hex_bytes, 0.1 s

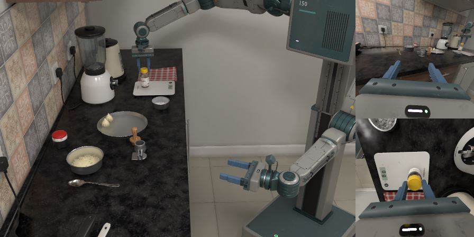R -192 831 1980, 0 100 0, -100 0 -7, 38. L 157 856 1132, -91 0 41, 41 0 91, 75. Camera 961, -1 50 87, 100 2 0

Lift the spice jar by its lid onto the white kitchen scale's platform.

7F87FF81A800800800BE3800800800800800800507
